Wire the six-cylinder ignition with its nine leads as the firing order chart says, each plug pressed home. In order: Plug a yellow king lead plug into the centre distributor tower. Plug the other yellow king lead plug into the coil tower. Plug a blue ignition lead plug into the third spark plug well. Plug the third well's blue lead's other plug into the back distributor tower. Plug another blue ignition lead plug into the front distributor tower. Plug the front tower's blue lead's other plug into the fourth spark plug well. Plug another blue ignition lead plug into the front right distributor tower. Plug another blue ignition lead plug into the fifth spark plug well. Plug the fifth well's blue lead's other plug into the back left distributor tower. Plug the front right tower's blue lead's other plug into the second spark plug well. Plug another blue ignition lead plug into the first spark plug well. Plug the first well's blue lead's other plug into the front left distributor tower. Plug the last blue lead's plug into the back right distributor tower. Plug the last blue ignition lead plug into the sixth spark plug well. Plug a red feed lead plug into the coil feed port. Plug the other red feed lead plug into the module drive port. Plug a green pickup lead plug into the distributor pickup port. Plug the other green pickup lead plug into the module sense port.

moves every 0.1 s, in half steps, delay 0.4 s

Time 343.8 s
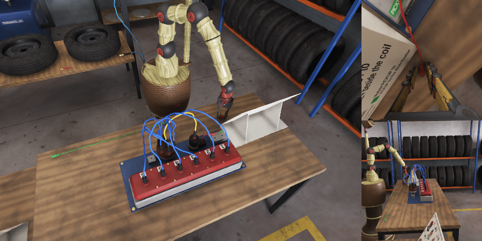C548 R578756493504600509410500545026e525604530

R501506506
R497496501
hold
hold
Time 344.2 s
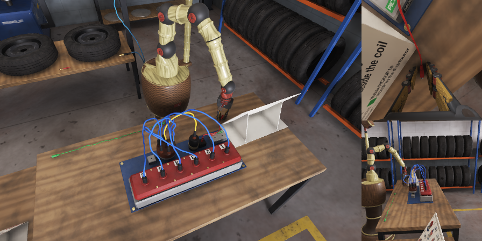C548 R578758494504600508410500544026e527605530

hold
hold
hold
hold
